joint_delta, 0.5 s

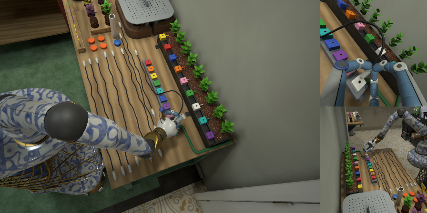R joints 43 50 13 102 100 49 -68, 657 -143 100, 82 44 -38, 50 -86 9, 2, tips 0 -12 132, 3 4 132, -7 6 132. Torso joints 505. Base. Camera 379 -404 929, 23 36 -90, 93 -35 9

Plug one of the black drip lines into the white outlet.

R502516494498505507438503t500515490i481487481m517489484 B500500500
